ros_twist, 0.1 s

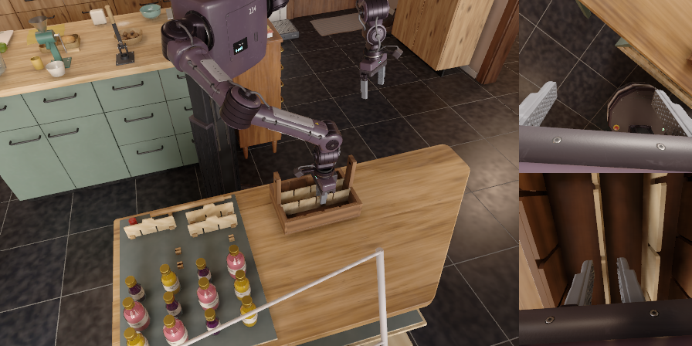R 526 -89 66, 0 0 -100, -82 57 0, 26. L 474 314 282, 17 -1 -99, -3 -100 0, 110. Base. Camera 947 -859 1070, -48 52 -71, 77 64 -5

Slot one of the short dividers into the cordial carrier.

right_twist: {linear: {x: 0.001, y: -0.005, z: 0.195}, angular: {x: 0.00, y: 0.00, z: 0.00}}
right_gripper: {position: 0.026}
left_twist: {linear: {x: 0.000, y: 0.000, z: 0.000}, angular: {x: 0.00, y: 0.00, z: 0.00}}
left_gripper: {position: 0.110}
cmd_vel: {linear: {x: 0.000, y: 0.000}, angular: {z: 0.00}}
